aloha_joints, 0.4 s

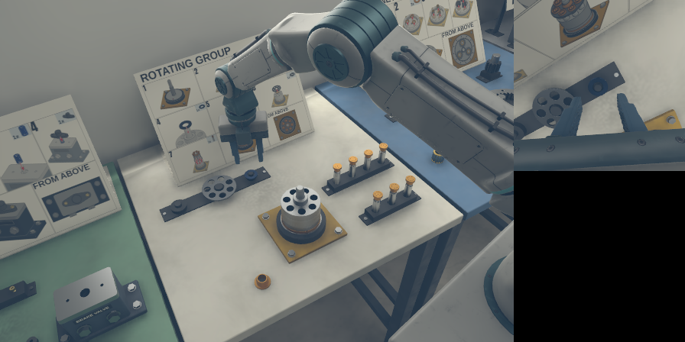R joints -15 59 -13 69 13 54 37, 695 88 78, -1 -1 -100, -59 -81 2, 47. Torso joints 586. Camera 51 473 746, 61 -38 -69, -60 -79 -10
[-0.261, 1.026, -0.220, 1.212, 0.223, 0.940, 0.641, 0.43, 0.586]

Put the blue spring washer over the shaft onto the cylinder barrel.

[-0.255, 1.067, -0.212, 1.207, 0.228, 0.893, 0.633, 0.43, 0.586]
